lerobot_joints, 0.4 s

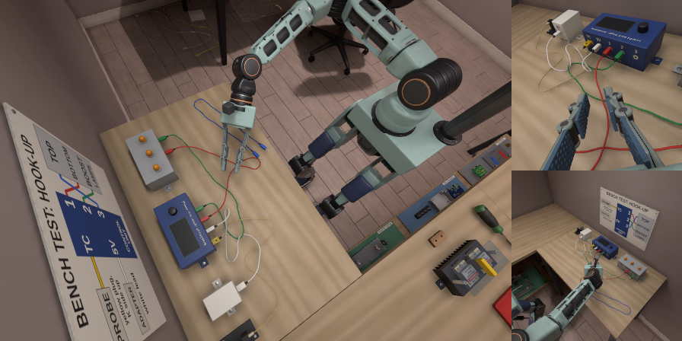R joints 90 82 78 105 -40 38 119, 558 -147 97, 55 58 -60, 73 -68 1, 27. Torso joints 345. Camera 682 101 744, -26 -28 -93, -84 54 7
{"j1.pos": 89.7, "j2.pos": 82.1, "j3.pos": 78.3, "j4.pos": 104.7, "j5.pos": -39.6, "j6.pos": 38.1, "j7.pos": 119.3, "grip.pos": 20, "t1.pos": 344.9}

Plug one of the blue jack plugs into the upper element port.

{"j1.pos": 86.9, "j2.pos": 87.7, "j3.pos": 82.4, "j4.pos": 88.6, "j5.pos": -35.3, "j6.pos": 64.6, "j7.pos": 100.6, "grip.pos": 20, "t1.pos": 344.7}
